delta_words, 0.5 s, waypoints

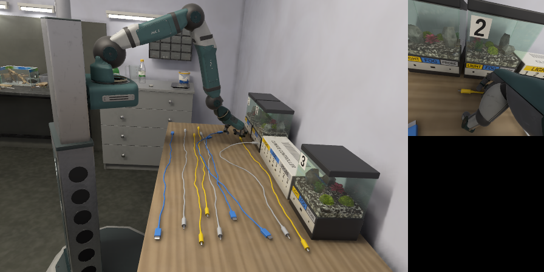R 191 458 1258, 6 87 50, 95 9 -28, 38, tips 16 9 119, 15 82 116, 6 44 74. Base. Camera 491, 3 35 94, 100 -8 0

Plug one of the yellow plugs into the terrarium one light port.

R right 15 up 1 away 5 tipaway 7 cw 2 tipright 13 close 21t501513487i502486492m500500500 B500500500
